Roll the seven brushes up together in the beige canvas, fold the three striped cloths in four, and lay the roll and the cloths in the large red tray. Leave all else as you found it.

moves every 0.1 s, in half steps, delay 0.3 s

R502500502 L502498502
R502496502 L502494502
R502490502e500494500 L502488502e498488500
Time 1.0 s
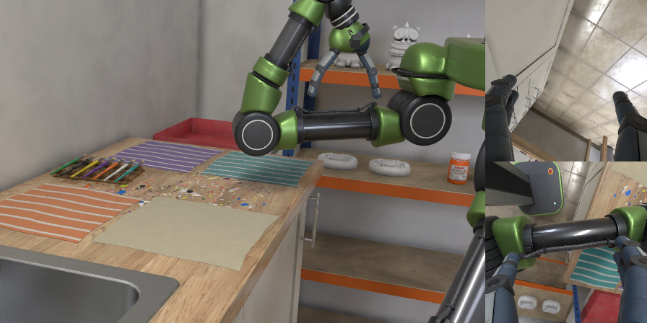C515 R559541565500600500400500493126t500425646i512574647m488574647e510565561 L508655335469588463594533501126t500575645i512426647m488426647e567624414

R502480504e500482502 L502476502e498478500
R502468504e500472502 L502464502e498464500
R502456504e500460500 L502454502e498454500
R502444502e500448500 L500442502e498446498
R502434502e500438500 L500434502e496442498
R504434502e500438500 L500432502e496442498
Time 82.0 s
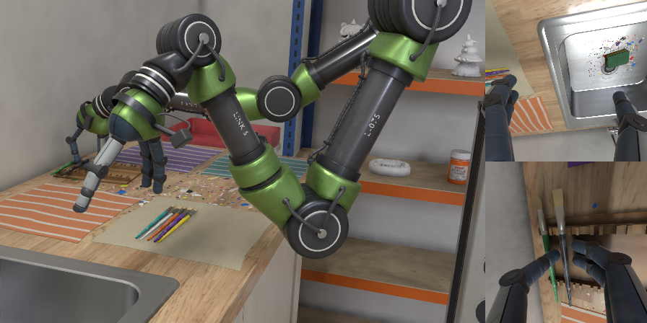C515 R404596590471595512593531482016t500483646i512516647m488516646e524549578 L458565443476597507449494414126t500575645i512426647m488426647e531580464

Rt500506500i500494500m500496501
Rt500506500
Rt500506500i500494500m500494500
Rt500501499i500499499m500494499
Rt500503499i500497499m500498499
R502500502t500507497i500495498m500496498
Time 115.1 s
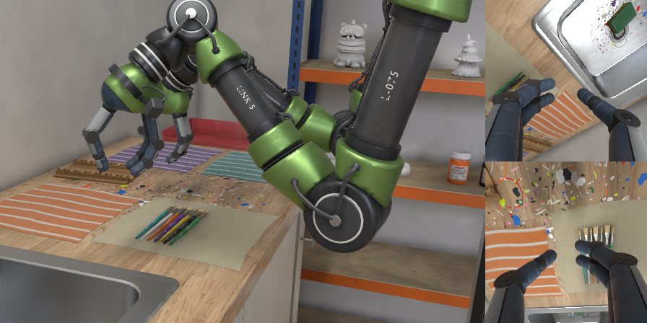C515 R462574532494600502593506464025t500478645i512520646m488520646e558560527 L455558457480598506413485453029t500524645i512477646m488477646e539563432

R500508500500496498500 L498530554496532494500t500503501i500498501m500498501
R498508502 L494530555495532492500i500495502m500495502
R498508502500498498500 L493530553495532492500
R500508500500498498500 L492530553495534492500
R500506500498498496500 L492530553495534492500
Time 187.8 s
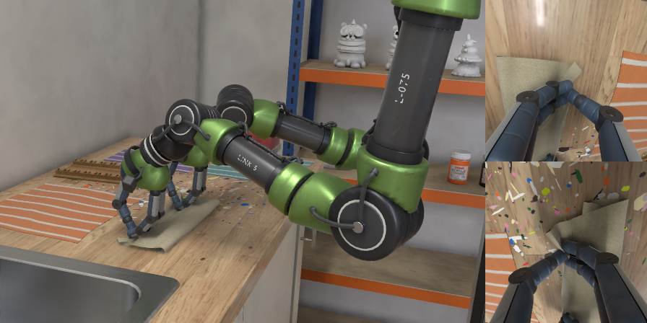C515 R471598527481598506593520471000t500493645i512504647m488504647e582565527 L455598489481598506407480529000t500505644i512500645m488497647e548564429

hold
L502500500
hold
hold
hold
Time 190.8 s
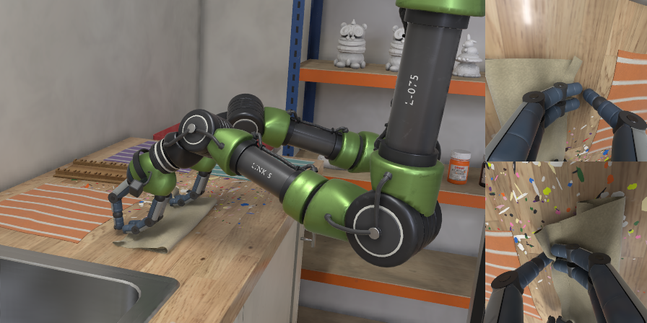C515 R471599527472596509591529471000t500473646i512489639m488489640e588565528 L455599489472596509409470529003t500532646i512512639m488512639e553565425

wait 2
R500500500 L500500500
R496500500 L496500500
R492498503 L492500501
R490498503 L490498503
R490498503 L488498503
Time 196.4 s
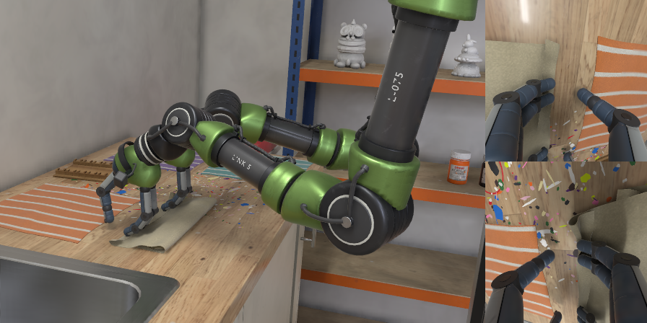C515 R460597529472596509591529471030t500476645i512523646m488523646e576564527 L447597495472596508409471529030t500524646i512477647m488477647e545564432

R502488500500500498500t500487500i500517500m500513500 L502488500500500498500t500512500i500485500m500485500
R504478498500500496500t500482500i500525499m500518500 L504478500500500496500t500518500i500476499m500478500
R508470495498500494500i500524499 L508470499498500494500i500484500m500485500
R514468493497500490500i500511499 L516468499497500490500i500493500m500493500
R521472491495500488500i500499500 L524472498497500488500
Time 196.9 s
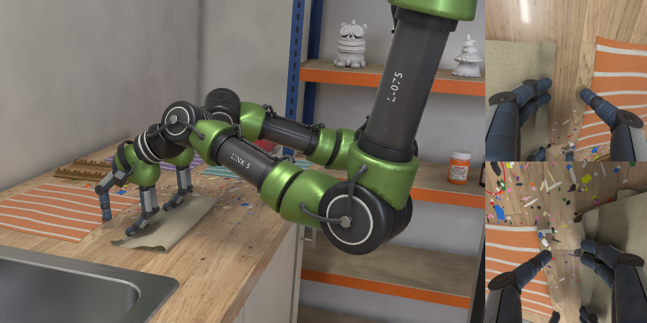C515 R460596529473596509591529471045t500469645i512531647m488530646e576564527 L447596495473596508409471529045t500531646i512469647m488469647e545564432

R525476488495498486500i500494500 L530478498495500486500i500501500
R527482488495500486500i500495501 L534482498495500486500
R529484488497500488500 L536486498495500488500
R529488486497500488500 L538488495497500488500
R531490486497500488500i500499500 L538490495497500488500
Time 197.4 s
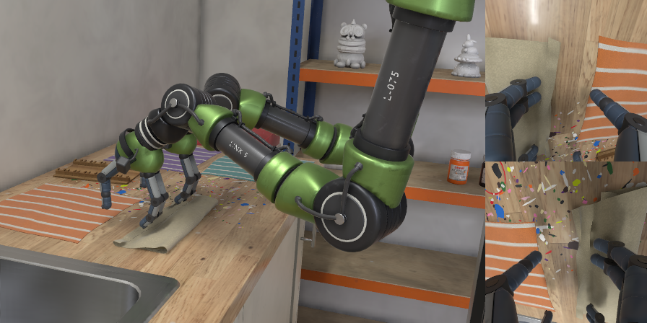C515 R462591528479597506593522471068t500457645i512544646m488541646e574564527 L450591495478597507407477529067t500542646i512458647m488458647e543564433

R531492486497500488500 L538492493497500488500
R533496488495500488500 L538494493495500488500
R533498490495500486500 L538498491495500486500
R533502490495500486500 L537502489495500486500
R533506490497500486500 L535506490497500486500
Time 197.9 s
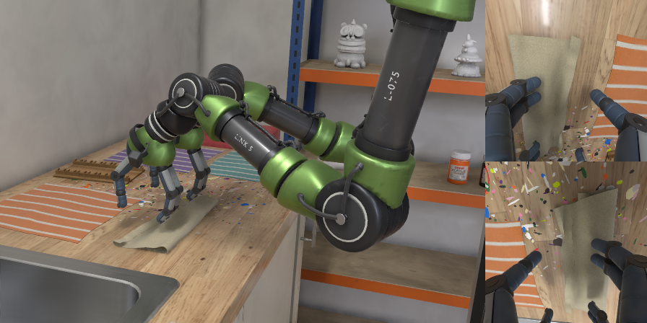C515 R468589525487599504595514470067t500457645i512542647m488541646e574564526 L458589494487599504405486529067t500542646i512458647m488458647e544564433

R535510490497500488500 L535510490497500488500
R533512490497500488500 L533512490497500488500
R527512490497500490500 L527512490497500490500
R520508493497500492500 L520510493497500492500
hold
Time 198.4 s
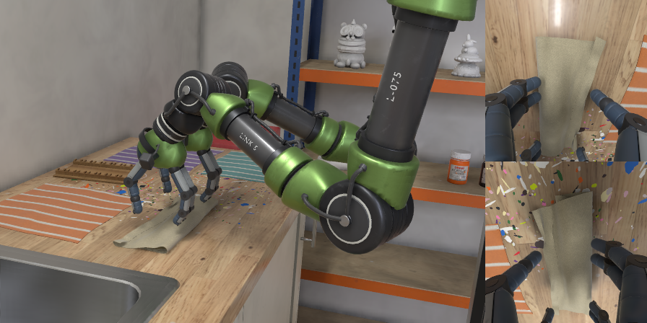C515 R476590523497600501595503470067t500457645i512542647m488541646e575564526 L466590492497600501405497530067t500542646i512458647m488458647e545564432

R506502498 L506502498
hold
hold
hold
R502502500t500503500i500498500m500498500 L502502500t500498500i500501500m500501500
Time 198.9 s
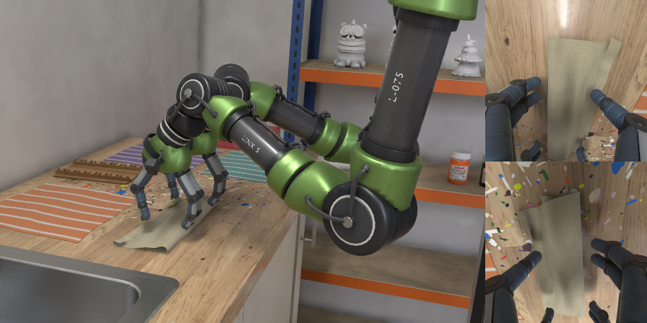C515 R479592522501600500595499470067t500457645i512542647m488541646e576564526 L469592491501600500405501530067t500542646i512458647m488458647e546564431

R502506500t500509499i500493499m500493500 L502506500t500491499i500506499m500506499
R502512500t500504500i500497500m500497500 L504512500t500497500i500502500m500502500
R502516500t500511498i500491499m500491499 L504516500t500490498i500509499m500509499
R502518500t500497500i500502500m500502500 L504518498t500503500i500499500m500499500
R502518500 L502518498i500499500m500499500
R502518500t500493501 L502516500500500500500
R502516500t500497501 L502516500
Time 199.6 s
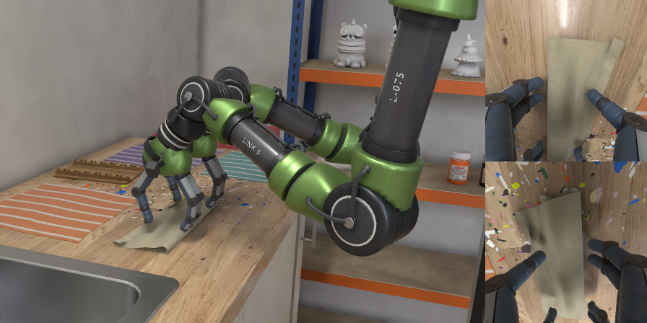C515 R479593522501600500595499470055t500464645i512537646m488536646e577564527 L469594491501600500405501530057t500537645i512462646m488462646e547564431

R504514500500500498500 L502514500
R502512500 L502512500
R502508498 L502508500
R502504498
R502502498 L502502498
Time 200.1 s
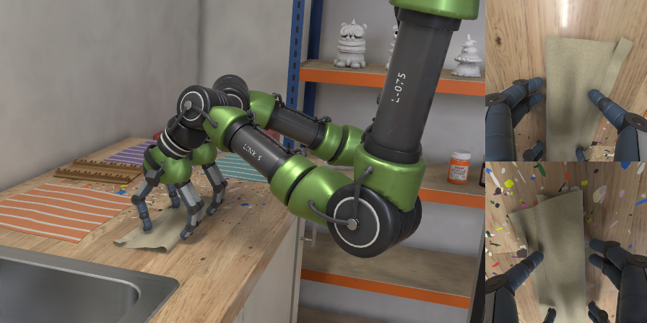C515 R479597522502600500595498470062t500460645i512539646m488539646e578564527 L469597491501600500405501530061t500540645i512461646m488461646e548564430

L502500498500500498500
R502500500
L502500500
hold
hold
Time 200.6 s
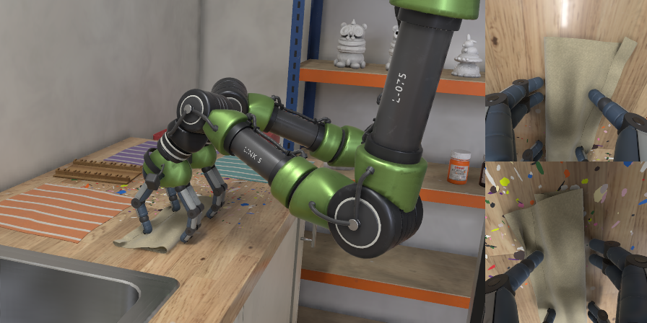C515 R479599521502600500595498470062t500460646i512539646m488539646e578564527 L469599491502600500405502530061t500540645i512461646m488461646e548564430

L502498500
Rt500508500i500492501m500492501 Lt500492500i500508500m500508500
Rt500512500i500488501m500488501 Lt500488500i500512500m500512500
Rt500512500i500488500m500488500 Lt500488500i500512500m500512500
Rt500502500i500499500m500498500 Lt500499500i500501500m500501500
Rt500506499i500496499m500495499 Lt500496499i500504499m500504499
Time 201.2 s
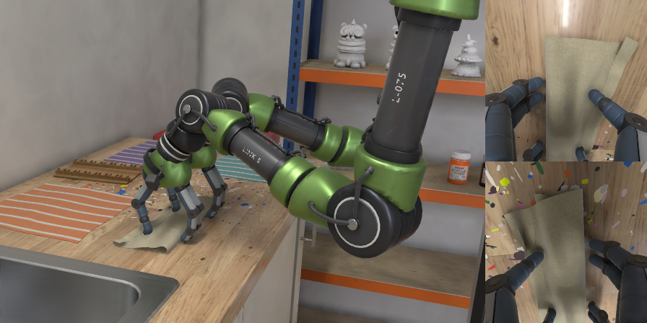C515 R479599522502600500595498470060t500461646i512538646m488538646e578564527 L469599491502600500405502530059t500539645i512462646m488462646e548564430

Rt500507498i500495499m500495499 Lt500494499i500505499m500505499
hold
Rm500496499
Rt500503500i500497500m500496500 Lt500497500i500503500m500503500
Ri500497500 Lt500497500i500503500m500503500
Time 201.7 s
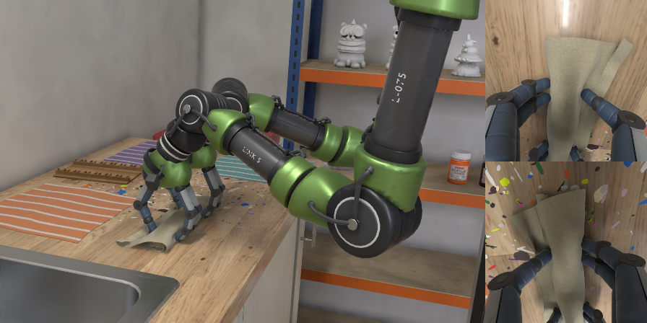C515 R479599522502600500595498470040t500472645i512529646m488528647e578564527 L469599491502600500405502530040t500529645i512472646m488472646e548564430

Rt500502500m500497500 Lm500503500
Rt500503500i500497500m500496500 Lt500497500i500503500m500503500
Rt500502500i500498500m500497499
Rt500501500i500499500m500498499 Lt500499500i500501500
hold
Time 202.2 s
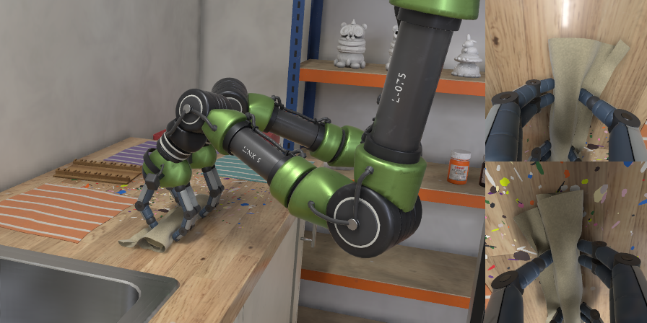C515 R479599522502600500595498470029t500477644i512523646m488523646e578564527 L469599491502600500405502530028t500522645i512478646m488477646e547564430

Rm500499500 Lm500501500
Rt500500501
Ri500501500 Lt500501500
hold
Rt500501500 Lm500500501
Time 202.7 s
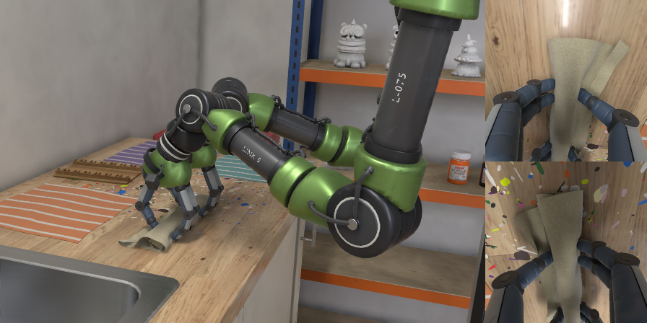C515 R479598522502600500595498470028t500477645i512522646m488523646e578564527 L469599491502600500405502530026t500522645i512479646m488478646e547564430

Li500499500
Ri500499500
Rm500499500
Lm500501499
hold
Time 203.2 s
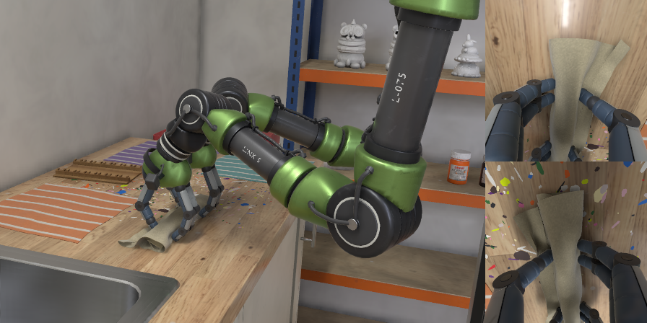C515 R479598522502600500595498470030t500476646i512523646m488523646e578564527 L469599491502600500405502530028t500523645i512478646m488477647e547564430

hold
hold
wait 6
Rt500502499i500499500m500498500 Lt500499500i500501500m500501500
Rt500505498i500496499m500496499 Lt500495499i500504499m500504499
Rt500507498i500495499m500494499 Lt500494499i500505499m500505499
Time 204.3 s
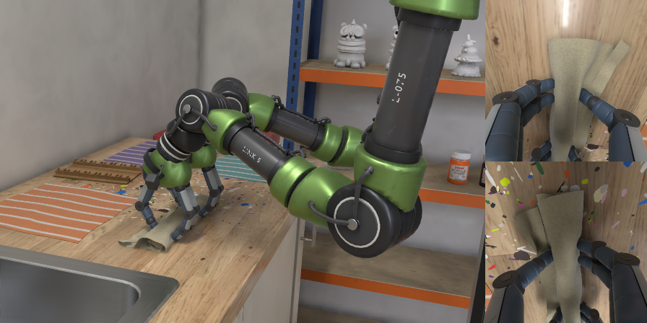C515 R479598522502600500595498470029t500476646i512523646m488523647e578564527 L469599491502600500405502530028t500523645i512478646m488478646e547564430

hold
Rt500504499i500497499m500496499 Li500503500
Rm500496499
Rt500504499
Ri500497500
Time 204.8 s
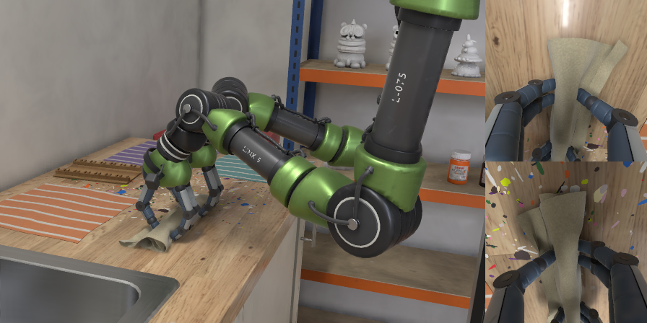C515 R479598522502600500595498470025t500479645i512521646m488522646e578564527 L469598491502600500405502530023t500520645i512480646m488480646e547564430

Lt500497499i500503499m500503499
hold
hold
hold
hold
Li500502500m500503500
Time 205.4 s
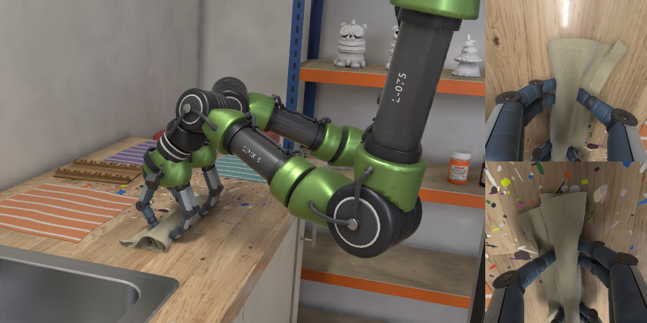C515 R479598522502600500595498470025t500479645i512521646m488522646e578564527 L469598491502600500405502530022t500519644i512481646m488480646e547564430

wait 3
Lt500497499
hold
R502502500
R502500500 L502498500
R502498500 L502496500
R504494500 L502494500
R504492500m500496499 L504490500t500497500
R504488498t500503499i500497499m500496499 L504488498i500502499m500503499
R504486498t500503499i500497499m500496499 L504486498t500497500i500503499m500503499
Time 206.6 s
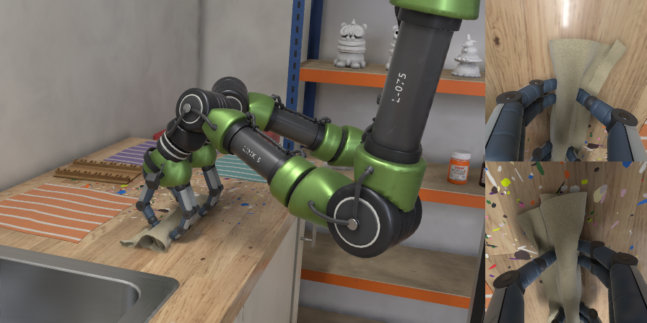C515 R479598522502600500595498470025t500479644i512521646m488521646e578564527 L469598491502600500405502530020t500519644i512481646m488481646e547564430

R504484498498500500500t500503500 L506484498t500497499m500503499
R506482498498500498500i500498500m500498500 L506482498498500498500i500503500
R506482500t500502500i500498500 L504482500t500498500m500502500
R504482500500500498500t500502500i500498500m500498500 L504482500
R504484500500500496500t500502500i500498500 L504484500500500498500i500501500m500502500
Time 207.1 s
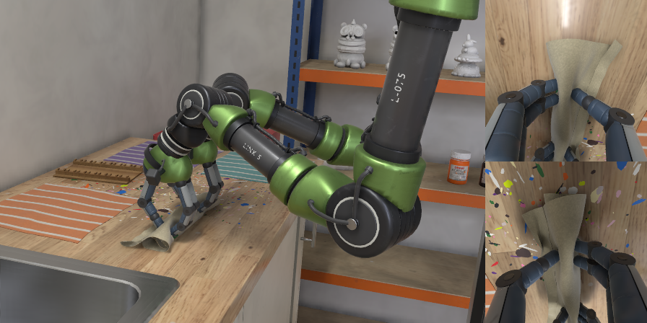C515 R480596521502600500595498470016t500484643i512517645m488516645e578564527 L470596490502600500405502530013t500515644i512484645m488484645e547564430

R504484498t500502500i500498500m500498500 L506484498500500498500t500498500i500502500m500502500
R506486498t500502500i500498500m500498500 L506486498500500496500m500502500
R504488498i500498500m500498500 L504488498t500498500i500502500m500502500
Rt500502500i500498500m500498500 Lt500498500i500502500m500502500
Rt500497502i500501501m500502501 Lt500504502i500498501m500498501
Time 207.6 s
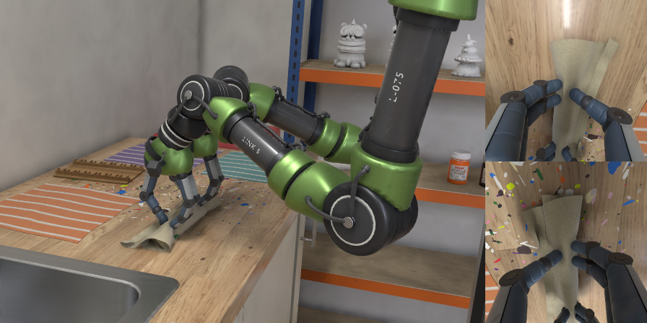C515 R480593521504600499595496470011t500486644i512515645m488514645e576564527 L470593491503600499405504530009t500513644i512486645m488487645e546564431

R502498500t500498501i500501501m500502501
Rt500496501i500502501m500502501 Li500497501
Rt500498501m500501501 Lm500498501
hold
Rt500496500i500504500m500503500 Lt500503500i500497500m500497500
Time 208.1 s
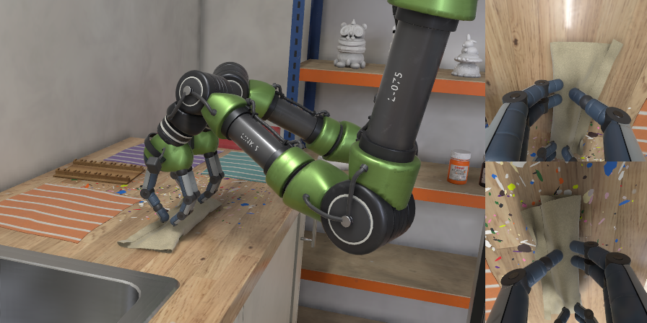C515 R481591521505600499595495470010t500486645i512513646m488514646e576564526 L471591490505600499405505530009t500514645i512487646m488487646e546564432

Rt500488500i500512500m500512500 Lt500512500i500489500m500489500
Rt500480500i500520500m500520500 Lt500519500i500481500m500481500
R500500500500500502500t500478500i500522500m500523500 L500500500500500502500t500523500i500477500m500477500
Rm500516500
R500500500 L500500500500500504500i500490500m500490500
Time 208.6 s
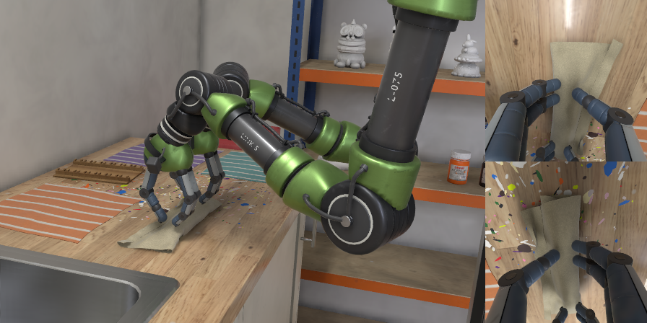C515 R481591521505600499595495470020t500481645i512518646m488517646e576564526 L471591490505600499405505530018t500518645i512483646m488483646e546564432

R500500500500500502500
R500500502 L500500500t500501500
R500500502500500504500 L500500500502500502500
L500500502
R500500500 L500500500500500502500
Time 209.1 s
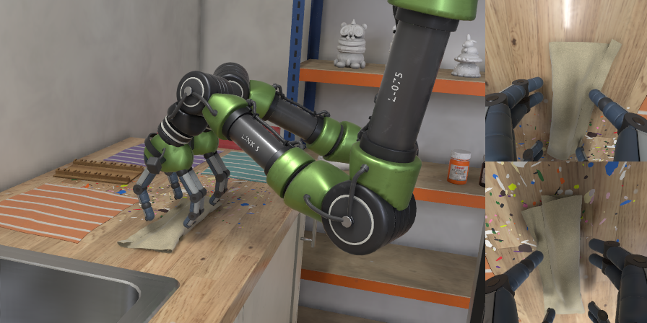C515 R480591521504600499595496470063t500459645i512539646m488539647e576564526 L470591490504600499405504530063t500541645i512461646m488461647e546564432

L500500500500500502500
hold
hold
hold
Rt500505500i500495500m500495500 Lt500499500
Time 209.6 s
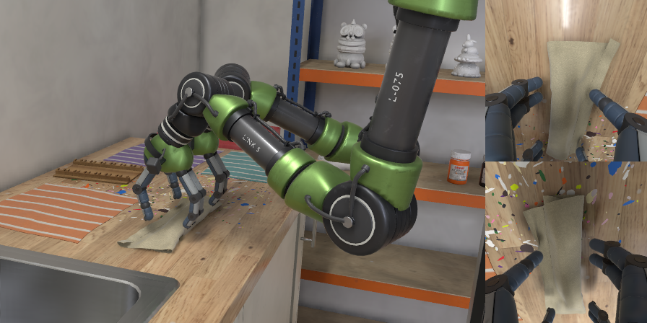C515 R480592522502600499595498470063t500459645i512539646m488539647e577564527 L470592491502600499405502530064t500541645i512460646m488460647e546564431

R506500500 L504500500t500495500i500503500m500504500
R508502497t500505500m500495500 Lt500497500m500503500
R510502497t500505500i500495500m500495500 L506502500t500496500i500504500m500503500
R510504497t500505500i500495500m500495500 L506504498t500490498i500509499m500508499
R508506497t500501500i500499500m500499500 L504506498t500497500i500502500m500502500
R506508498t500504500i500497500m500496500 L504508498t500492499i500506499m500507499
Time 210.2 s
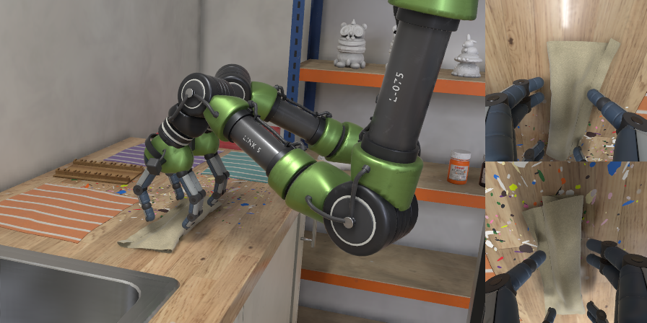C515 R480592522502600499595498470055t500463645i512535646m488535647e577564527 L470592491502600499405502530059t500538646i512462647m488462647e547564431

R504510498t500502500m500498500 L502508500t500504501i500498501m500498501
R502510500t500506499i500496499m500495499 L502510500m500498500
R502510500t500501500i500500501m500499500 L502510500
R502510500i500500501 L502510500
R502510500 L502510500
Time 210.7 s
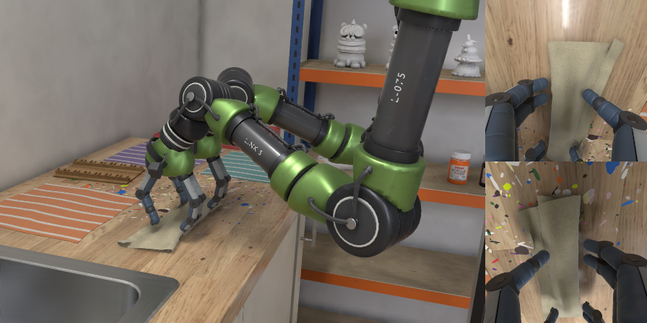C515 R481594521502600499595498470045t500469645i512531646m488530647e579564527 L471594490502600499405502530048t500532645i512467646m488467646e547564431

R502510500t500499500i500499500m500501500 L502510500
R502510500t500499500 L502510500
R502510500 L502510500
R502510500 L502510500
R502508498 L502508498
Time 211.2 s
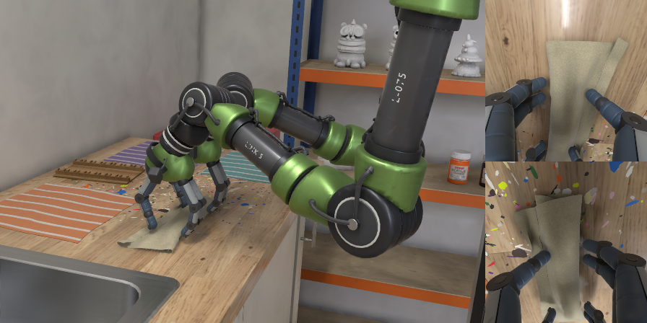C515 R481596521502600499595498470043t500470645i512530647m488530647e579564527 L471596491502600499405502530053t500536646i512466647m488465646e548564430

R502508498 L502508498
L502506498
R502504500 L502504500
L502502500
hold
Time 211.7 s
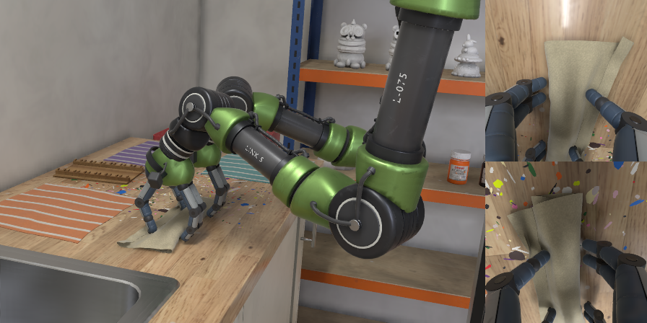C515 R481598521502600499595498470044t500469645i512530647m488530647e580564527 L471598490502600499405502530053t500536646i512466647m488465646e548564430

hold
hold
Rt500504500i500495500m500496500 Lt500496500i500505500m500504500
Rt500505500i500494500m500495500 Lt500495500i500506500m500505500
Lt500495500
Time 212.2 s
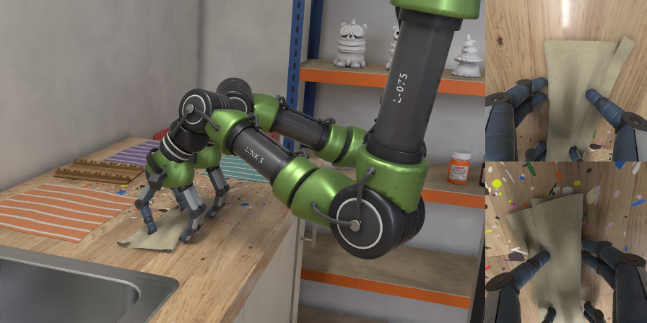C515 R481598521502600499595498470044t500469645i512530647m488530647e580564527 L471599490502600499405502530053t500536646i512466647m488465646e548564430

Rt500505500i500494500m500495500 Lt500495500i500506499m500505500
Rt500505500i500494500m500495500 Lt500495500i500506499m500505500
Ri500494500m500495500 Lt500495500i500506500m500505500
Rt500505500i500494499m500495500 Lt500495500i500505500m500505500
Rt500505500i500493499m500495500 Lt500495500i500505500m500505500
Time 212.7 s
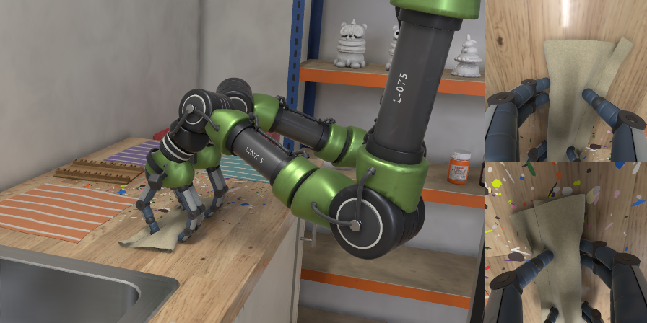C515 R481598521502600499595498470032t500475645i512523647m488524646e580564527 L471599490502600499405502530042t500530646i512472647m488470646e548564430

Rt500505500m500495500 Lt500495500i500505500m500505500
Rt500499500i500494500m500495500 Lt500494500i500505500m500505500
Rt500499500i500494500m500494500 Lt500499500i500506500m500505500
Ri500499500m500494500 Li500506499m500505500
R502504500m500494500 Li500507499m500505500
